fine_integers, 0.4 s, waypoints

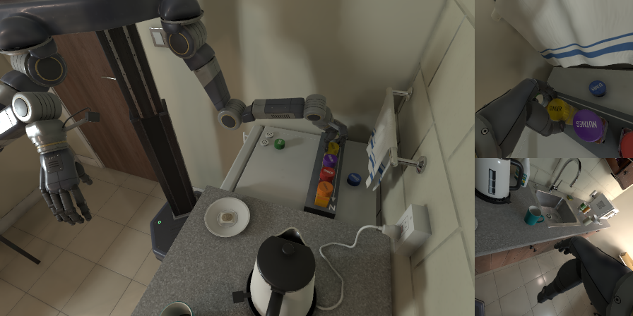R 425 -159 302, 0 0 -100, 100 0 0, 96, tips 15 -12 123, 21 106 124, 4 106 125, -13 107 122, -28 104 102. L 345 645 121, 1 0 -100, 17 -99 0, 52, tips 15 -13 125, 24 -80 125, 6 -80 125, -10 -40 65, -21 -39 59. Base. Camera 910 113 791, -68 18 -71, 32 94 -7
42508,-15880,30201,-22206,-22206,19,9600,1493,-1202,12307,2112,10563,12425,394,10632,12533,-1255,10667,12163,-2816,10434,10224,34479,64538,12136,31265,2687,92,5242,1532,-1296,12450,2362,-8049,12541,620,-8026,12539,-1009,-3976,6521,-2107,-3908,5945,0,0,0

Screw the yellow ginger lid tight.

42551,-15808,30192,-22206,-22201,16,9600,1492,-1200,12307,2112,10562,12425,393,10631,12533,-1256,10666,12164,-2816,10434,10224,34621,64551,12173,28899,12456,-9,4329,1503,-1378,12455,2361,-7209,12544,617,-7143,12537,-997,-4035,6543,-2151,-3913,5891,2,-6,-4
